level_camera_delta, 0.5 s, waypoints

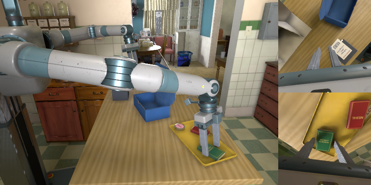R 281 498 576, 13 98 -16, 78 0 63, 75. L -39 316 1220, 19 97 -17, -67 0 -74, 30. Base. Camera 523, -1 39 92, 100 3 0

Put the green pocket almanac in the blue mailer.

R499504500500500500497 L500500500500500500500 B500500500
